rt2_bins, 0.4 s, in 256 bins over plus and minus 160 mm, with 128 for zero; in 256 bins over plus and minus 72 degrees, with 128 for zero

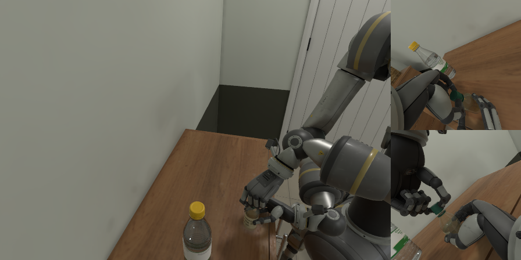R 584 -123 45, 97 -18 -18, -18 -98 4, 29, tips 13 17 104, 18 59 106, 4 59 105, -10 59 102, -22 53 92. L 586 -123 92, 0 -1 -100, -100 5 0, 8, tips 14 -24 91, 15 -52 92, 5 -38 53, -8 -35 48, -18 -34 43. Camera 922 158 581, -42 -74 -52, -87 49 -1

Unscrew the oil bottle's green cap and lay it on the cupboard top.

0 128 128 128 128 128 128 208 128 128 128 128 128 128 128 128 128 128 128 128 127 127 128 127 128 128 128 128 202 255 128 128 128 128 128 128 128 128 128 128 128 128 128 128 128
